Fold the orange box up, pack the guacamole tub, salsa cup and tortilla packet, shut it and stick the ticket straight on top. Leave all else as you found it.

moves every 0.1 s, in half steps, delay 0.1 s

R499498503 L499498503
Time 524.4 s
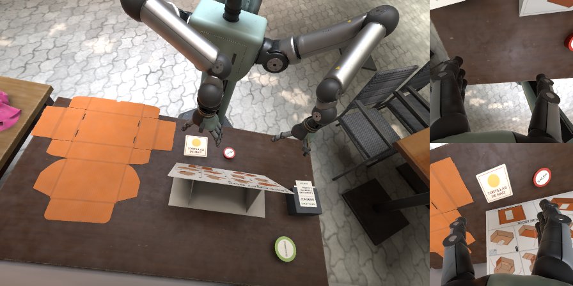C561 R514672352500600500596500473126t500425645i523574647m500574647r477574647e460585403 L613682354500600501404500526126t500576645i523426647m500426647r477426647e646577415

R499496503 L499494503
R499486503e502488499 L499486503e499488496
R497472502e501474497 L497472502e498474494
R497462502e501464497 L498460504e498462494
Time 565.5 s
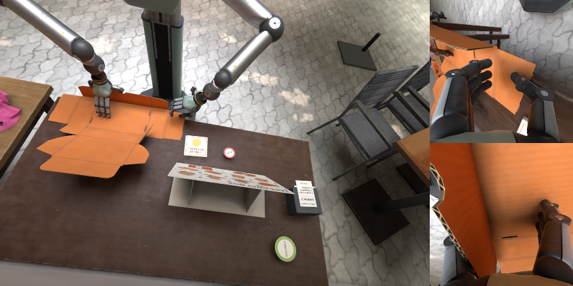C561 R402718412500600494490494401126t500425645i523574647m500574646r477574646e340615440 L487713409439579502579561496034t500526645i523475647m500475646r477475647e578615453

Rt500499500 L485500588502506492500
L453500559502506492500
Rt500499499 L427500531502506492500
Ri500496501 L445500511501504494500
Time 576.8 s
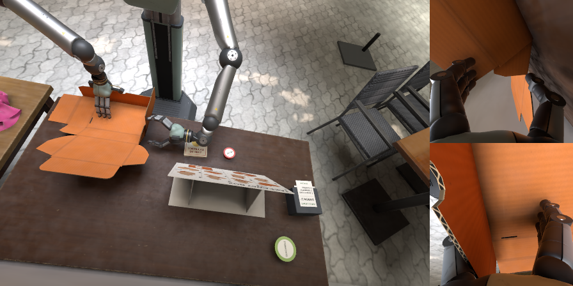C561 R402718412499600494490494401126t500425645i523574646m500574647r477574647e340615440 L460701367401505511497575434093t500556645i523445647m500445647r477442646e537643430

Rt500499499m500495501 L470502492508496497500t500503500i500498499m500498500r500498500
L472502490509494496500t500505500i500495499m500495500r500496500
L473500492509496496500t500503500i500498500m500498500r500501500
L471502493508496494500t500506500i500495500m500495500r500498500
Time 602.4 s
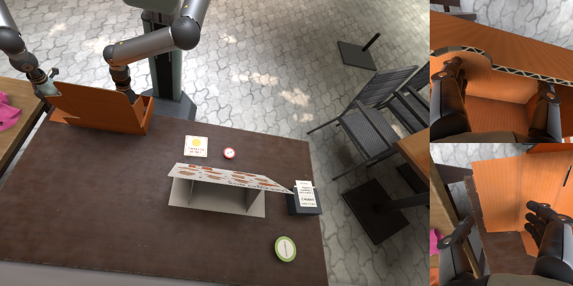C561 R352707398507600499599493492088t500443645i523548646m500549646r477549646e320597456 L428718400500599483600502508126t500577644i523425646m500426647r477426647e492610412

R469494476499500491500t500509500i500489500m500489500r500489500 L503516501t500492503
R473500468500500490500t500510500i500495500m500495500r500495500
R482502459499500488500t500510500i500495500m500495500r500495500 Lt500491504i500504502
R487504456499500488500t500510500i500496500m500496500r500496500 L504516502
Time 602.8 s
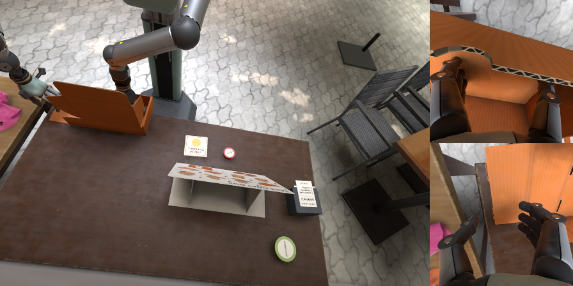C561 R345707392515599499599485493068t500453645i523538646m500538646r477538646e321598455 L428718400500599483600502508126t500577644i523425646m500426647r477426647e492610412

R493504454499500491500t500510500 Lt500490504i500505502
R497504456499502491500t500505500i500496500m500496500r500496500
R501502456498502489500t500501500i500499500m500499500r500499500
R503502454498500489500t500502500 Lt500490504
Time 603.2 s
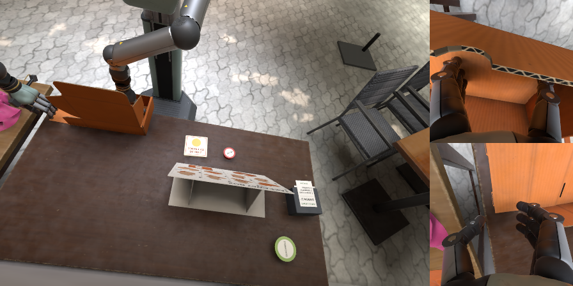C561 R344708382523597498597477492054t500462645i523534646m500534646r477534646e326601449 L428718400500599483600502508126t500577645i523425646m500426647r477426647e492609412

R507500454499500488500
R510500454500500490500 Li500506502
R511500456499500491500 Lt500489504
R512500460499500491500
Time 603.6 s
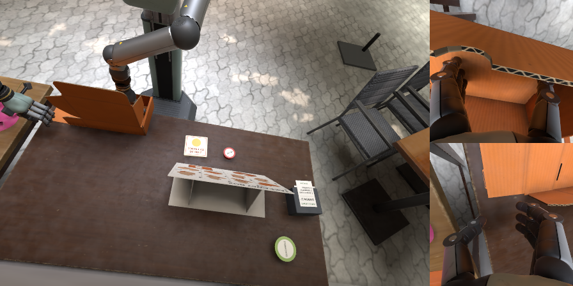C561 R345708371531595498595469493053t500463645i523534646m500534646r477534646e337606441 L428718400500599483600502508126t500577645i523425646m500426647r477426647e492609412

R509500477498500494500 Li500507503
hold
R501498502 Lt500489504
Li500508503
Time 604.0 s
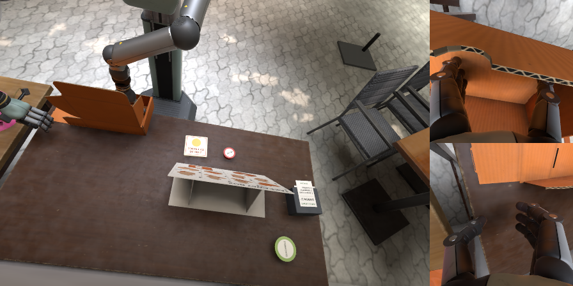C561 R346708367535594497593465493053t500463645i523534646m500534646r477534646e341608438 L428718400500599483600501508126t500576645i523424646m500426647r477426647e492609412

Lt500488504
hold
R506498501 Li500509503
hold
Li500509504
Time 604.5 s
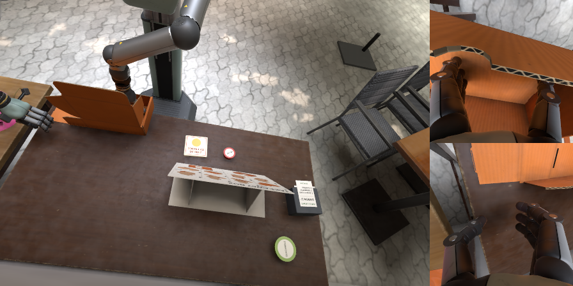C561 R347708367535594497593465493053t500463645i523534646m500534646r477534646e341608438 L428718400500599483600501508126t500577644i523425646m500426647r477426647e492609412

hold
Lt500487505i500510504
hold
R516502499502502499500
R545510491501502494500 Li500511504
R565514489500500493500
